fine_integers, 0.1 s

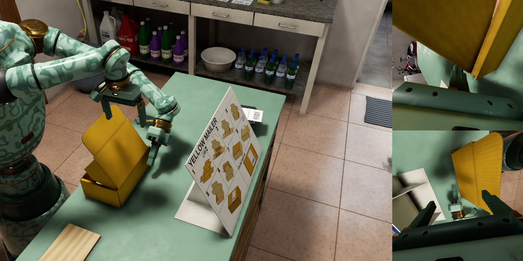R 578 42 284, 5 1 -100, -100 -4 -5, 110. L 616 95 61, 4 -76 -64, -3 64 -77, 0. Base. Camera 1102 -639 950, -30 70 -65, 92 40 1
57769,4183,28415,-22337,21506,-394,10955,61568,9520,6072,-630,28283,-13175,0,0,0,0

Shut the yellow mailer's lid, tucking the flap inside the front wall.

58056,4799,28051,-22679,21433,-446,10955,61571,9556,6073,-632,28276,-13176,0,-4,6,-1
